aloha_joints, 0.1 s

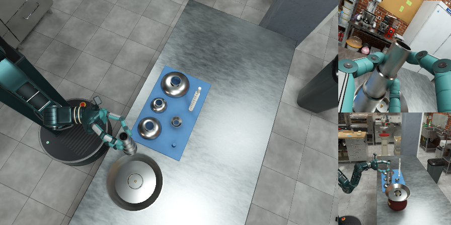R joints 4 24 133 47 -73 73, 615 49 1275, 100 0 0, 0 -100 -1, 45, tips 0 -27 155, 25 14 153, -32 18 152. Torso joints 712. Base. Camera 802 -28 2019, -15 31 -94, 82 58 6
[0.074, 0.412, 2.321, 0.819, -1.274, 1.279, 0.31, 0.000, -0.027, 0.155, 0.025, 0.014, 0.153, -0.032, 0.018, 0.152, 0.712, 0.000, 0.000, 0.000]

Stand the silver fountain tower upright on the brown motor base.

[0.167, 0.482, 2.176, 0.930, -1.255, 1.191, 0.21, 0.000, 0.000, 0.142, 0.017, 0.011, 0.151, -0.025, 0.014, 0.151, 0.712, 0.000, 0.000, 0.000]
